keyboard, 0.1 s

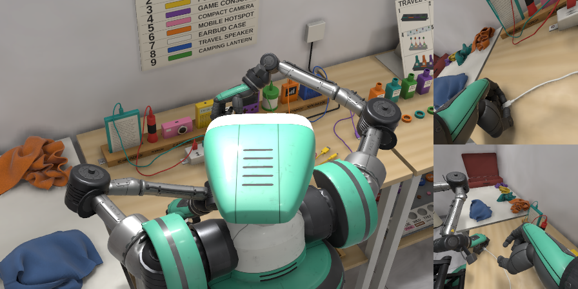R 27 1089 1261, -11 79 -60, -98 0 19, 11, tips 15 28 124, 15 66 125, 7 43 74, -10 40 66, -21 39 60. L -88 1328 1113, 0 100 0, 90 0 -44, 3, tips 17 -33 107, 18 -58 108, 7 -43 74, -10 -40 66, -22 -39 59. Base. Camera 1324, 0 67 74, 100 -1 0

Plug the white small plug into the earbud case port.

L> r2 w1 x3 thumb 1 -4 -1 index 1 3 -1 middle 0 0 -3 ring 0 0 -3 little 1 0 -3
